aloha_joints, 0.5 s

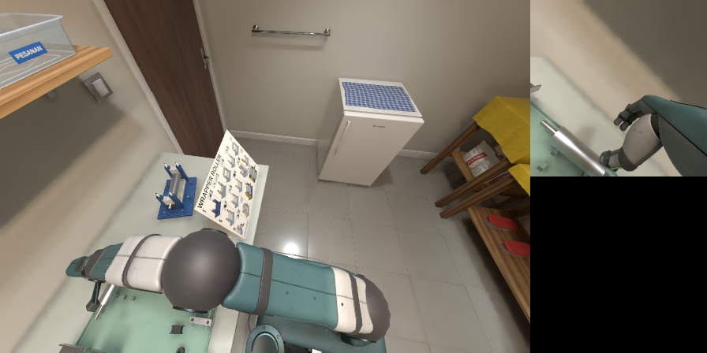R joints -94 49 81 0 0, -11 733 164, -2 23 -97, -7 97 23, 50, tips 15 14 124, 21 79 125, 4 79 125. Torso joints 660. Base. Camera 12 189 803, 59 13 -80, 21 -98 0
[-1.647, 0.857, 1.406, 0.000, 0.001, 0.52, 0.015, 0.014, 0.124, 0.021, 0.079, 0.125, 0.004, 0.079, 0.125, 0.660, 0.000, 0.000, 0.000]

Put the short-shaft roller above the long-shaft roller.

[-1.664, 1.073, 1.259, -0.078, 0.003, 0.52, 0.015, 0.015, 0.124, 0.021, 0.079, 0.125, 0.004, 0.080, 0.125, 0.660, 0.000, 0.000, 0.000]
